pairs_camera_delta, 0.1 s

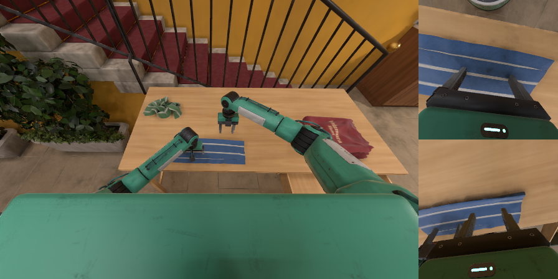R 103 -50 833, 0 67 74, 100 3 -3, 60. L -93 78 852, 1 44 90, -100 -2 3, 100. Base. Head 0 57. Camera 1607, 0 -54 -84

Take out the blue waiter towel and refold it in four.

R: position x=+0 y=+0 z=+0 rotation rx=+0.1 ry=+0.0 rz=-0.1 | L: position x=-1 y=+4 z=+7 rotation rx=+0.0 ry=+0.0 rz=+0.1 | base forward=+0 left=+0 turn_left=+0.0 | head pan=+0.0 tilt=-0.1
